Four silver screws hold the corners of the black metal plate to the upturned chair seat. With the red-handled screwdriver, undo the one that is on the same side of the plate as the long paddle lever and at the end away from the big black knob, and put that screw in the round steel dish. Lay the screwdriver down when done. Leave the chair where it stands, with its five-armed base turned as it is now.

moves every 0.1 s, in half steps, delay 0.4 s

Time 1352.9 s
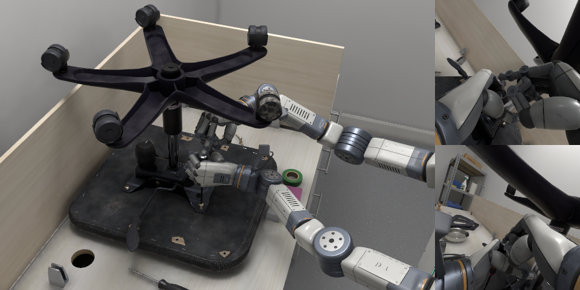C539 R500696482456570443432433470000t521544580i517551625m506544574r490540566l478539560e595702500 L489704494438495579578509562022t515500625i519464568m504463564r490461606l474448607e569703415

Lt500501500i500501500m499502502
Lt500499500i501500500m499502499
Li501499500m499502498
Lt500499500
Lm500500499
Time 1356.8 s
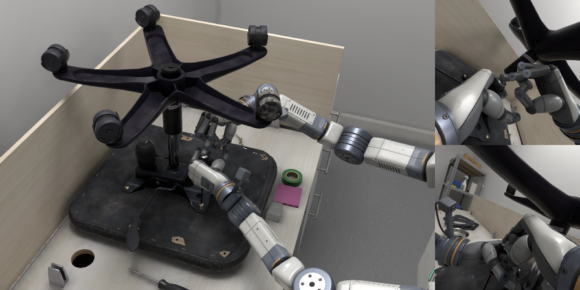C539 R500696482456570443432433470000t521544580i517551625m506544574r490540566l478539560e595701500 L500704497505495600599509495020t515500624i519465571m505464567r490461606l474448607e556706391

L472502497498432500500i500500499
L475502494498434500500m501496500
L479502493500446500500i500499498m500497499
L485502492500460500500m499497498
L493500496500478500500m498498497
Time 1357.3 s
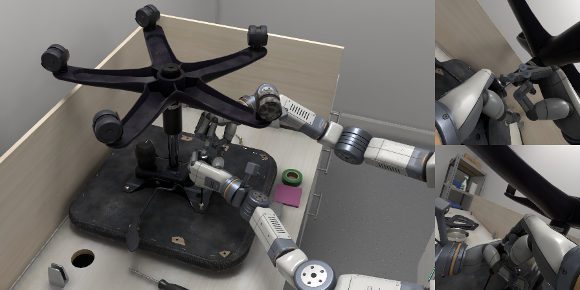C539 R500696482456570443432433470000t521544580i517551625m506544574r490540566l478539560e595701500 L496703497477494597597509523020t515500624i519465570m506463567r490461606l474448607e557705396

Ri499502500 Lm498498496
hold
hold
Lt500501500i500502503m501500506
Ri500502500 Lm501500507
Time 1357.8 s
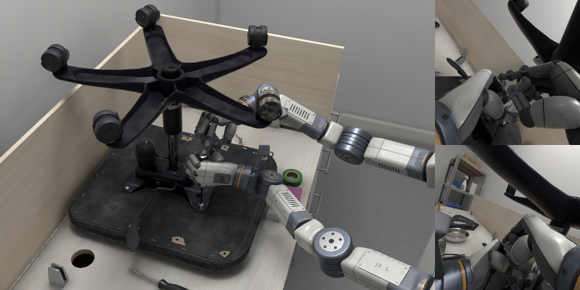C539 R500696482456570443432433470000t521544580i517551625m506544574r490540566l478539560e595701500 L489704495439495579578509562021t515499624i519464569m505461566r490461606l474448607e569703415

Lt499500500i500501504m501499508
Lt500499500i500501504m500499507
Lm500500506
Ri499502500 Li500501500m500503502
Lt500501500i500500499m500504500
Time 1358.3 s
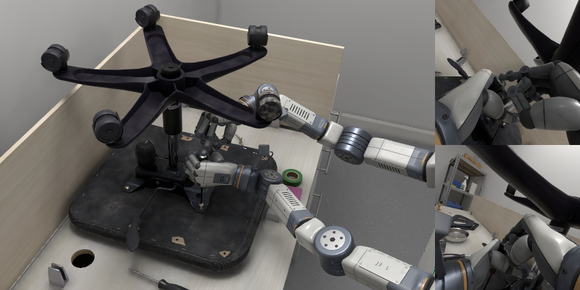C539 R500696482456570443432433470000t521544580i517551625m506544574r490540566l478539560e595701500 L489704494438495579578509562021t515500624i519466572m505462571r490461606l474448607e569703415

Lt500501500i501499499m500503498
hold
Lm500500499
Lt500499500
Lt500499500
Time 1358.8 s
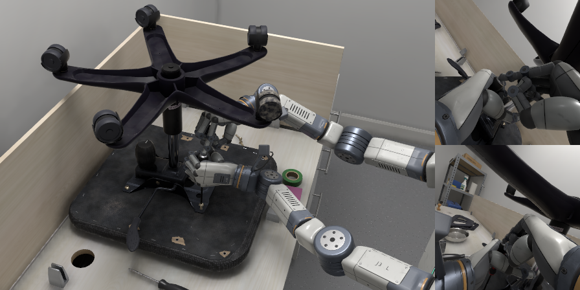C539 R500696482456570443432433470000t521544580i517550625m506544574r490540566l478539560e595701501 L489704494438495579578509562019t515500625i519467574m505465576r490461606l474448607e569703415

L500500500500504500500t500501500
Ri499503500 L505500503500520500500t500501500
L513500507500538500500t499500500
L521500507500556500500t500499500e446506411
Ri499504501 L529500507500570500500e450498410
L526500504500560500500
L518500502500544500500t500501500
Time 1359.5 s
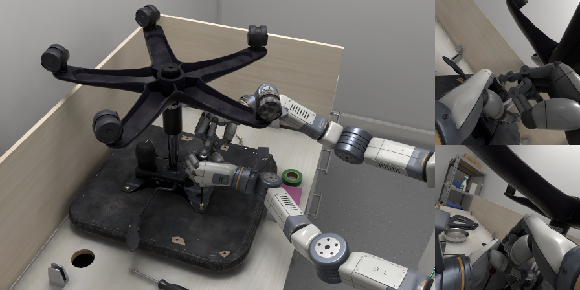C539 R500696482456570443432433470000t521544580i517550625m506544574r490540566l478539560e595701501 L491704495450495587586509550020t515500625i520466574m505465574r490461606l474448607e563705407

Ri499502500 L514500501500532500500t500501500i500500501
L512500501500528500500t500500499
L508502500500522500500t500499500
Ri499504501 L502504499498510500500
Lt500501500i499500500
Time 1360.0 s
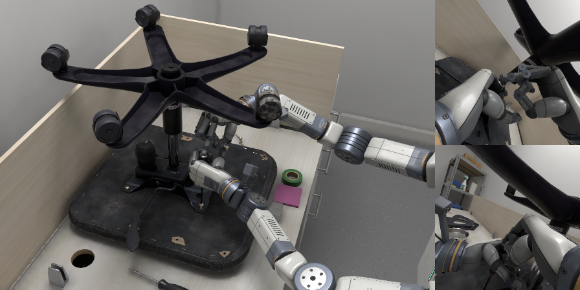C539 R500696482456570443432433470000t521544580i517550625m506544574r490540566l478539560e595701501 L499703497495494600599509505020t515500625i520466574m505465574r490461606l474448607e556706392

L500500500
Lt499500500i500500499
Ri499503500 Lt500499500i500499496m500500494
hold
Lm500499495
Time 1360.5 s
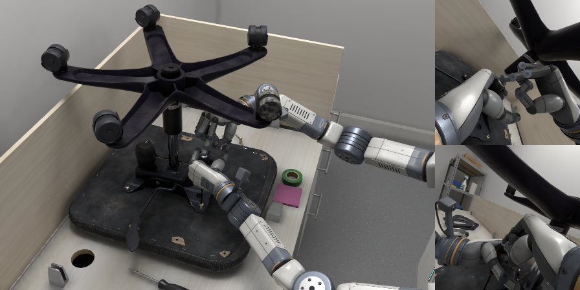C539 R500696482456570443432433470000t521544580i517550625m506544574r490540566l478539560e595701501 L500704497505495600600509495019t515500624i519466575m505465574r490461606l474448607e556708391

Lt500501500m500498497
Ri499504501 Lt500501500m500498497
Lm500498496
Ri499504501
Lm500498496
Ri499503500 Lt500499500
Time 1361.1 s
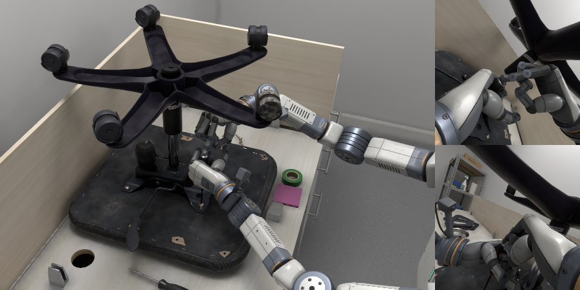C539 R500696482456570443432433470000t521544580i517549625m506544574r490540566l478539560e595701501 L500704497505495600599509495020t515500624i519465571m505464569r490461606l474448607e556709391

hold
hold
L496498501502490500500
L489498502502478500500
L487500501500472500500
L484500500498460500500
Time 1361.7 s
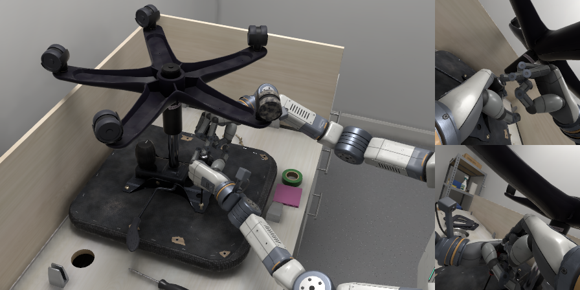C539 R500696482456570443432433470000t521544580i517550625m506544574r490540566l478539560e595701501 L500704497505495600600509495020t515499624i519465571m505464568r490461606l474448607e556709391

L476500498498440500500t500501500m500497499
L472502495498432500500i500500499m500496500
L475502492500440500500t499500500m500496501
L480502491500450500500i500500498m500496500
L487502493500468500500
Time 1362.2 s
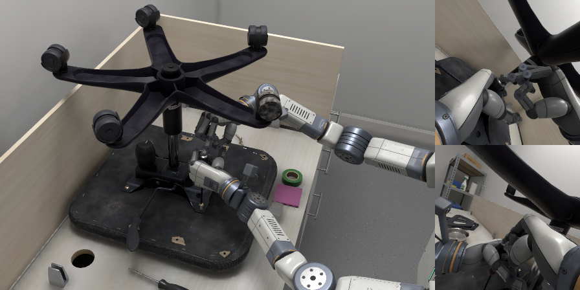C539 R500696482456570443432433470000t521544580i517550625m506544574r490540566l478539560e595701501 L497704497484494599598509516020t515500624i519465571m505464566r490461606l474448607e557705394

L495500497500486500500t501500500m500497498
hold
hold
L500500500i500502503m500501505
Lm500500506
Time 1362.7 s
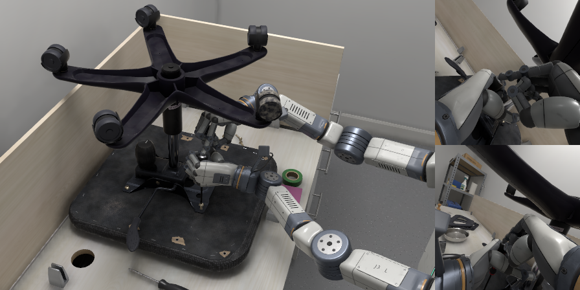C539 R500696482456570443432433470000t521544580i517551625m506544574r490540566l478539560e595701500 L489704495439495579579509561022t514500624i519464569m506461566r490461606l474448607e569703415

Li500501504m500499508
Li500501504m500499507
Ri500502500 Lt499501500m500500505
Lt499501500i500501501m500503502
Lt499500500i500500499m500503499
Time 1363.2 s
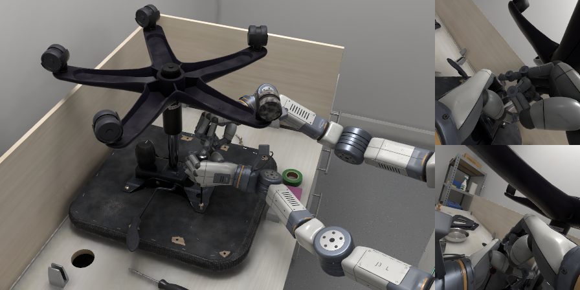C539 R500696482456570443432433470000t521544580i517551625m506544574r490540566l478539560e595701500 L489704494438495579578509562020t515500624i519466572m506462569r490461606l474448607e569703415

Lt500499500i500499499m500503498
hold
Lm500501499
Lt500501500
Ri499503500 Lt500501500
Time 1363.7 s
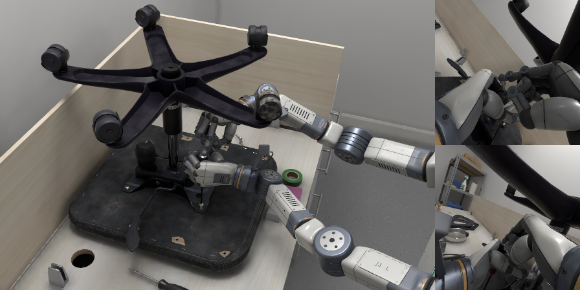C539 R500696482456570443432433470000t521544580i517550625m506544574r490540566l478539560e595701500 L489704494438495579578509562020t515501625i519467575m506464576r490461606l474448607e569703415

L500502502500504500500t500500499
L505500505500520500500t500499500
L513500507500538500500e450510428
L521500505500556500500t500500501e442504408
L527500507500570500500t500501500
L526500504500562500500t500500499
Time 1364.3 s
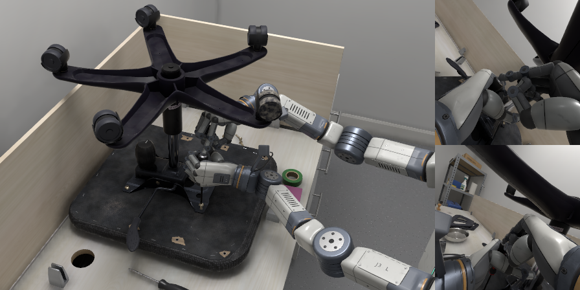C539 R500696482456570443432433470000t521544580i517550625m506544574r490540566l478539560e595701500 L490704495443495582582509557019t515500624i519466574m506465574r490461606l474448607e566704412

L518500500500542500500t500500499
L514500501500532500500i501500500
Ri499504501 L512500501500530500500
Ri499505501 L508502500500522500500e502512492
Li501499499e500504498
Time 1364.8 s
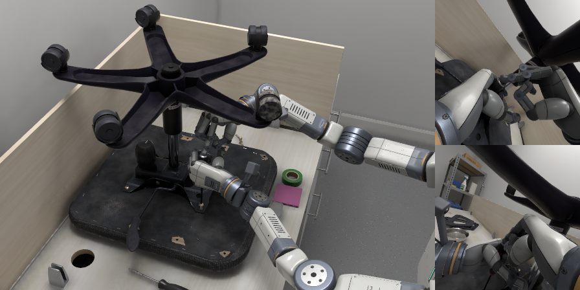C539 R500696482456570443432433470000t521544580i517549625m506544574r490540566l478539560e595701501 L497704497487495599599509514019t515500624i519466574m506465574r490461606l474448607e556705394

L500502500i500499499
L500502502500500500500
Li499500500
Ri499505501 Li498501501
Li498502501
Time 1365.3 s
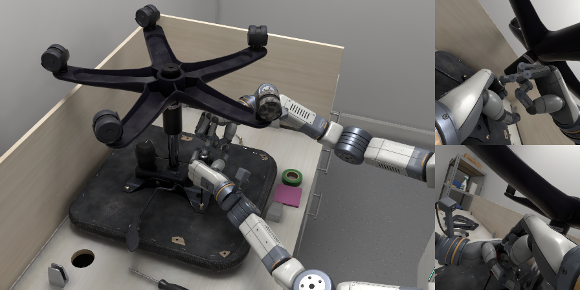C539 R500696482456570443432433470000t521544580i517549625m506544574r490540566l478539560e595702501 L500704497505495600599509495020t515500624i521465574m506465574r490461606l474448607e556707391

Li499499495m500500494
Li500500494
Lm500499495
Lm500498497
Ri499506501 Lm500498497
Lm500498497
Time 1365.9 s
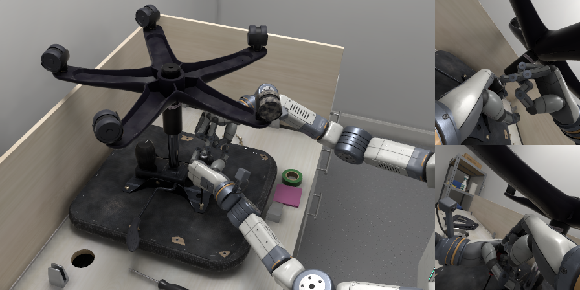C539 R500696482456570443432433470000t521544580i517550625m506544574r490540566l478539560e595702501 L500704497505495600599509495020t515500624i519465570m506465570r490461606l474448607e556708391

Lm500498497
Lm500498497
hold
hold
L496498501500488500500
L492498500500476500500
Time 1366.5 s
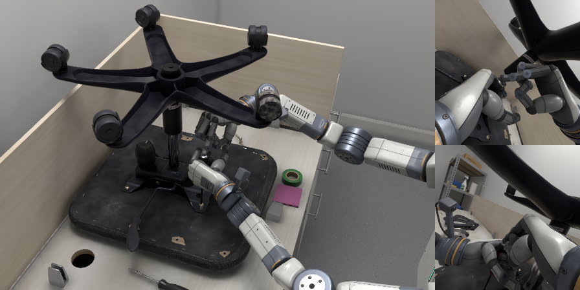C539 R500696482456570443432433470000t521544580i517551625m506544574r490540566l478539560e595702501 L500704497505495600599509495020t515500624i519466569m505464568r490461606l474448607e556708391

Ri499504500 L487500501500470500500
L482500500500458500500m500497498
L474500498500438500500
L472502495498432500500i500500499
R500500500 L477502494498440500500i500500498m500497498
Ri499502500 L482502491500450500500m500497499
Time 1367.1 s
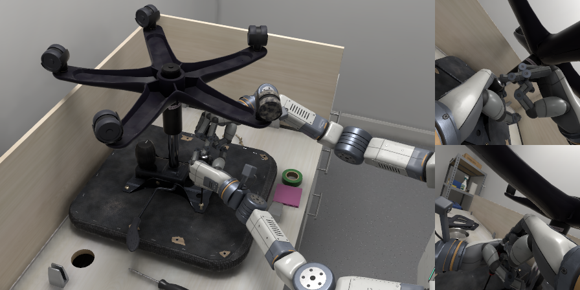C539 R500696482456570443432433470000t521544580i517551625m506544574r490540566l478539560e595702501 L497703497488494599599509512020t515500624i519466569m505464567r490461606l474448607e556705393

R500502500 L489502493500468500500m500497499
Lm500496499
Ri499502500
Lm500496500
Lm500498499
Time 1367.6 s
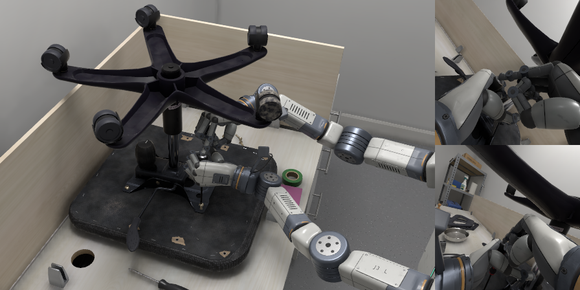C539 R500696482456570443432433470000t521544580i517551626m506544574r490540566l478539560e595701500 L490704495440495580580509560021t515500624i519466567m505462565r490461606l474448607e566704412

Lm500499500
Lt500501500i500500501r500499500l500499500
Ri499501500 Lt500504500i500499502m500498502r499497501l500498500
Lt500505500i500498502m500498501r499498500l499495500
Lt500509500i502488536m499484535r495473511l500474502
Lt500509499i503457557m499437557r494448517l500451496
Ri500501500 Li503433549m499422548r497452515l502453492
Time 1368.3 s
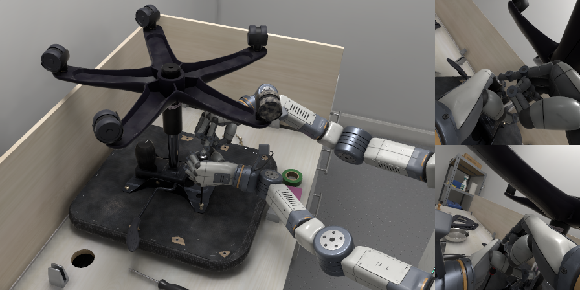C539 R500696482456570443432433470000t521544580i517551625m506544574r490540566l478539560e595702500 L489704495439495579578509562021t515500624i519466568m506462565r490461606l474447607e569703415

Li500448523m499451524r501468506l500478495
Li499471501m500484502r503482499l502495498
Lm500502502r501490498
Ri499502500 Li500493498m500498501r502490498l501498499
Li500495498
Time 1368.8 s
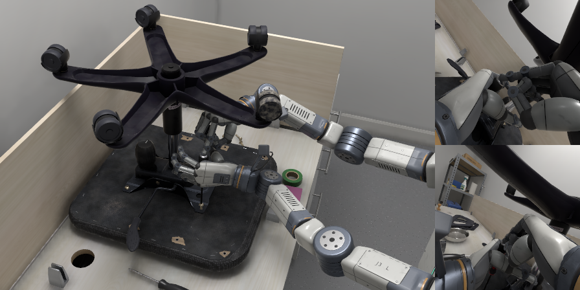C539 R500696482456570443432433470000t521544580i517550625m506544574r490540566l478539560e595702501 L489704494439495579578510562089t515511623i522414627m504399624r484410624l471398604e569703415

Ri499503500 Lm500498500r501496499l500498499
hold
hold
hold
Ri499504501
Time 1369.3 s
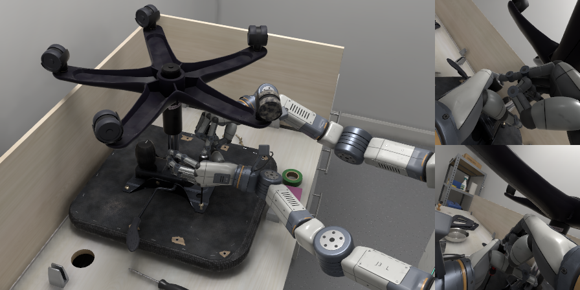C539 R500696482456570443432433470000t521544580i517549625m506544574r490540566l478539560e595702501 L489704494439495579578510562096t515512623i521398625m504395626r487394622l472396603e569703415

hold
hold
hold
Ri499502500
hold
hold
hold
Ri500501500
hold
hold
Ri499502500
Ri499503500
hold
hold
Ri499504500
hold
hold
Ri499504500
hold
hold
Ri499504500
hold
hold
hold
Ri499504500
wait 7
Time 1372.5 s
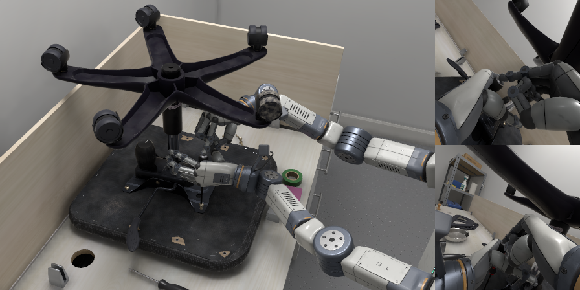C539 R500696482456570443432433470000t521544580i517551625m506544574r490540566l478539560e595702501 L489704494439495579578510561096t515512623i521398626m504394626r487394621l472396602e569703415

hold
Ri499503500
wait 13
L506506493500506498500t500488502i500504500m500507500r500508500l500505503
L513510482501512496500t500483502i500509500m500512500r500513500l500509505
L518516467501518494500t500485501m500511500r500513500l501509504
L526520463499524494500t500490500i500505499m500511500r500513500l501509504
L525524455499526494500t500491500i500507499m500512500r500513500l500508503
L522530452499530494500t500487500i500509500m500512500r500513500l500517502
L516532459499530494500i500509500m500512500r500512500l500514501
Ri499502500 L509534471499528494500t500491500i501510500m500512500r500506500l500510499
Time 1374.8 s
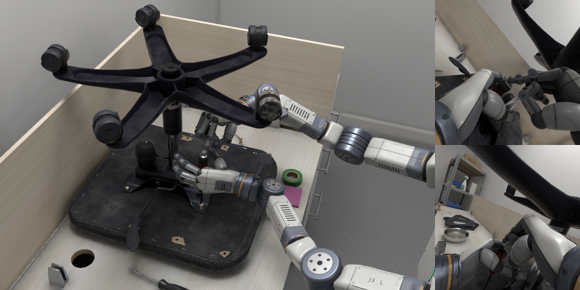C539 R500696482456570443432433470000t521544580i517551625m506544574r490540566l478539560e595702501 L493706490447497585584506553074t515496625i521408626m504405626r487407621l472405607e562707404

L503530486501524494500t500498500i500511500m500505500r500505500
L499524496501518496500t500498500i500505500m500506500r500504500l500502500
L498512500t500501500m500501500
L498504500t500493499i500503499m500504499
Ri499503500 Lt500499500i500502500m500501500l500501500
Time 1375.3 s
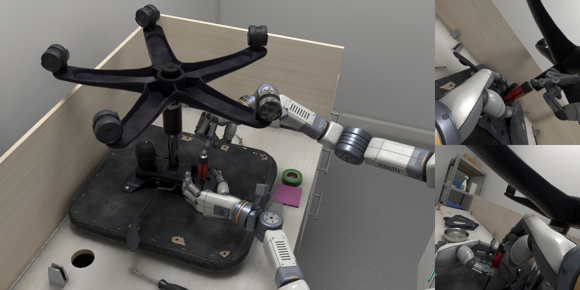C539 R500696482456570443432433470000t521544580i517550625m506544574r490540566l478539560e595702501 L498715480470500595595501530044t515482625i521421626m504424626r487423621l472423609e555713380

Lt500494498i500505499m500502499
Lt500493500i500507500m500502500
Lt500489500i501506501
Li501506501
Ri499503500 Lt500490500i500507500
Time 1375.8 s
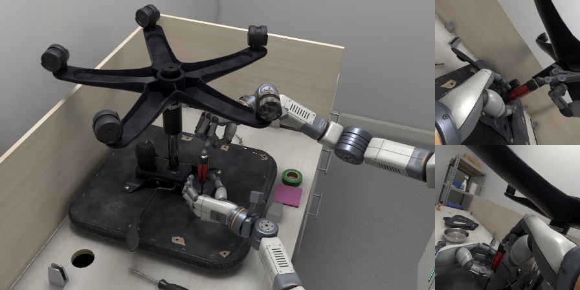C539 R500696482456570443432433470000t521544580i517550625m506544574r490540566l478539560e595702501 L498717480476500597597500524036t515478625i521427625m504428625r487427621l472425609e555714377

Lt500487498
Lt501485497i499505499
Lt501485496i499508498
Lt500488497i499511497
Lt499492497
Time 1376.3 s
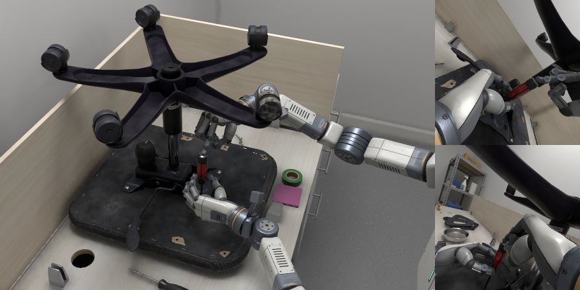C539 R500696482456570443432433470000t521544580i517551625m506544574r490540566l478539560e595702501 L498717480476500597597500524022t515470625i521436626m504430625r487427621l472425609e555714377

Lt499496498
Lt499499499
Li500510497
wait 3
L501502502
hold
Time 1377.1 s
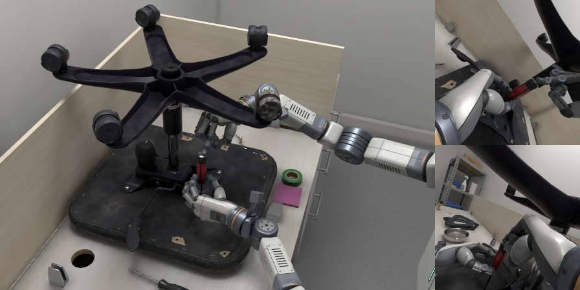C539 R500696482456570443432433470000t521544580i517550625m506544574r490540566l478539560e595702501 L498717480475500597597500525022t514471625i521438626m504430625r487427621l472425609e555713377

hold
R505496503494504499500
R515490508488506497500
R520492511481510495500i499504501
R523496514473514493500i500501500
R523500514469516492500i500499500
R524502512467518492500
R518506509467518492500
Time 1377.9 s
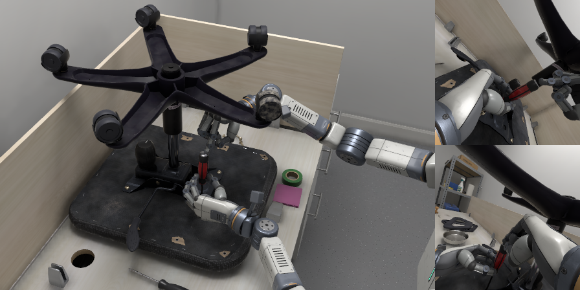C539 R502695483455566440430432478000t521544580i517549625m506544574r490540566l478539560e598705503 L498717480476500597597500524022t514472625i521439625m504430625r487427621l472425609e555714378

R512508509467516492500
R506510508467516490500
R503512505467516490500
R503514505467516492500
R503514505467516492500
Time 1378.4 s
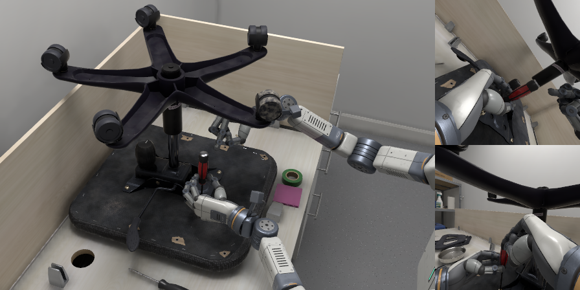C539 R507695485449551431424435507000t521544580i517548625m506544574r490540566l478539560e607715507 L498717480476500597597500524022t514472625i521440625m504430625r487427621l472425609e555714378

R503512505469516492500e529512509
R501514502469518490500
R501514502467518490500
R503514503467516490500
R503514503467516492500
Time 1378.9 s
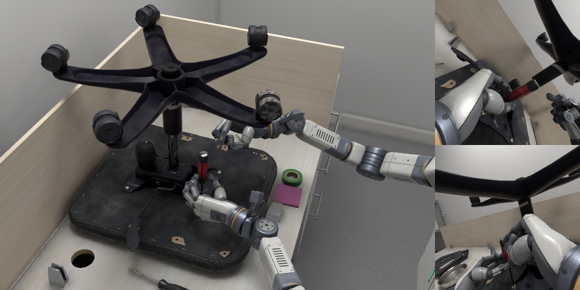C539 R508697487441533426423448537000t521544580i517548625m506544574r490540566l478539560e615722507 L498717480476500597597500524022t514472625i521440625m504430625r487427621l472425609e555714378

R502512500467516492500
R502512500465516491500
R501514502467516490500
R501514504467518490500
R501512504469516490500
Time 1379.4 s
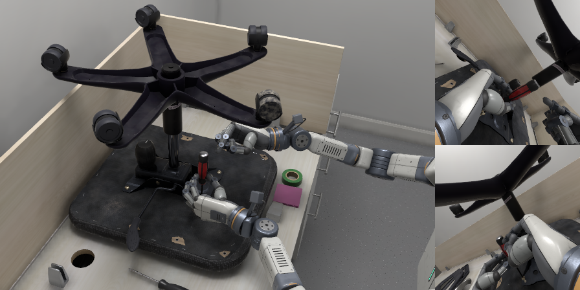C539 R509700487432516429428469562000t521544580i517548625m506544574r490540566l478539560e621724509 L498717480476500597597500524022t514472625i521440625m504430625r487427621l472425609e555713378

R501510502477512492500
R502508500484510496500
R500504500490506498500
R500502500
hold
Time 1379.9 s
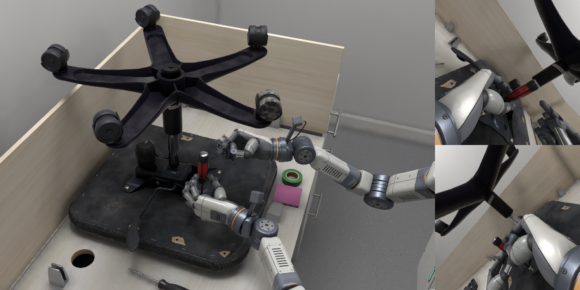C539 R509703488422502438438496578000t521544580i517548625m506544574r490540566l478539560e620738493 L498717480476500597597500524022t514472625i521440625m504430625r487427621l472425609e555713378

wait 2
Rt500500508i499509502m500500504r500500501
Rt498493527i499523504m499503520r500498513l501498505
Rt496470542i501542503m498523542r498511539l500500526
Rt495452535i502547498m498555545r497547553l497525546
Rt496452517i505532497m499553530r497564541l493560539
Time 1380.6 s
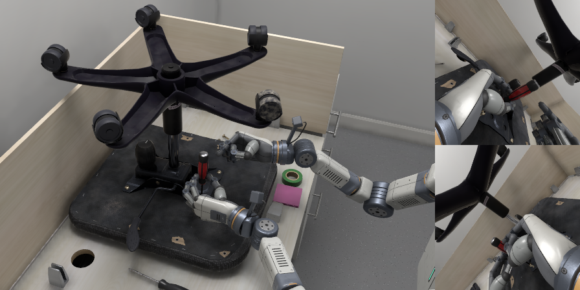C539 R509703489420500440440500580000t521544582i517549625m506543575r490540566l478539560e619740490 L498717480476500597597500524022t514472625i521440625m504430625r487427621l472425609e555713378

Ri504518496m500537509r499549518l494563517
Rt499487498m500518500r501528500l498539498
Rt500495499r501511498l500514494
Rr500507498l500506497
R498500500t500506501i500495501m500494500r500496499l500497502
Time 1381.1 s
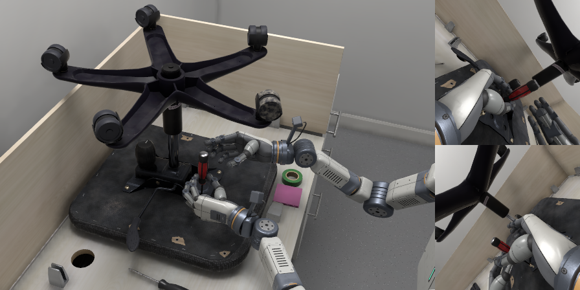C539 R509703489420500440440500580086t516496625i520600626m504594626r487589624l473577610e619740490 L498717480476500597597500524022t514472625i521440625m504430625r487427621l472425609e555713378

R489502493t500514501i500488501m500489500r500489500l500494503
R481502487t500515501i500486501m500489500r500488500l501492504
R477502486t500512500i500489500m500489500r500488500l501493503
R477502486t500512500i500489500m500488500r500489500l500492503
R475502484t500513500i500489500m500488500r500488500l500490502
